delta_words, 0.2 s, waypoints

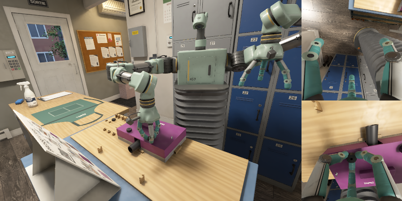R -27 353 511, 0 100 0, -18 0 98, 19, tips 0 -18 146, 14 9 146, -15 10 146. L 450 158 570, 0 100 0, -100 0 4, 142, tips 0 82 147, 71 -41 147, -71 -41 147. Base. Camera 445, -2 34 94, 100 7 0

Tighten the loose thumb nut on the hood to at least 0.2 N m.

R up 1 near 1 cw 35 close 15t500513494i486490492m514490492 L right 0
